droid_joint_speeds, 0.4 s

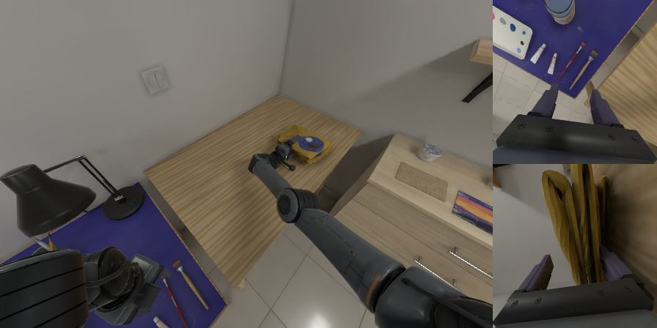R joints 58 2 32 18 65 29 -86, 648 -586 78, 18 -98 -4, 0 4 -100, 86. L joints 127 33 -114 132 -68 21 45, 354 137 190, 0 0 -100, 63 -78 0, 60. Torso joints 328. Base. Head -30 50. Camera 227 -39 677, 56 -32 -77, -50 -87 0

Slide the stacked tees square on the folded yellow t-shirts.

[-0.13, -0.11, -0.09, 0.26, 0.03, -0.10, -0.06, 0.08, 0.00, 0.00, 0.00, 0.00, 0.00, 0.00, 0.00, 0.36, 0.000, 0.000, 0.000, 0.000, 0.00, 0.00]
